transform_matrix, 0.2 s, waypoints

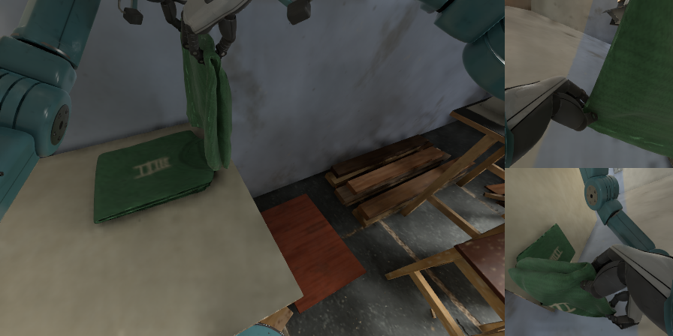R 577 75 368, 49 12 -86, -24 97 0, 4, tips 14 41 122, 19 59 124, 4 60 125. L 766 162 369, 54 2 -84, -50 82 -29, 2, tips 14 -39 122, 22 -57 125, 3 -57 125. Base. Head 0 49. Camera 164 0 515, 66 0 -75, 0 -100 0
right matrix: -0.837 -0.241 0.491 0.577 -0.207 0.971 0.122 0.075 -0.506 0.000 -0.863 0.368; gripper: 0.004; thumb: 0.014 0.041 0.122; index: 0.019 0.059 0.124; middle: 0.004 0.060 0.125
left matrix: -0.684 -0.495 0.536 0.766 -0.574 0.819 0.024 0.162 -0.450 -0.291 -0.844 0.369; gripper: 0.002; thumb: 0.014 -0.039 0.122; index: 0.022 -0.057 0.125; middle: 0.003 -0.057 0.125
base: 0.000 0.000 0.000
head: -0.001 0.849

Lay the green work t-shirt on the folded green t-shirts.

right matrix: -0.833 -0.241 0.499 0.578 -0.212 0.971 0.114 0.078 -0.511 -0.010 -0.859 0.359; gripper: 0.000; thumb: 0.019 0.069 0.108; index: 0.020 0.040 0.116; middle: 0.004 0.050 0.120
left matrix: -0.684 -0.495 0.536 0.767 -0.574 0.818 0.024 0.165 -0.450 -0.292 -0.844 0.360; gripper: 0.000; thumb: 0.020 -0.069 0.107; index: 0.019 -0.034 0.114; middle: 0.004 -0.045 0.119
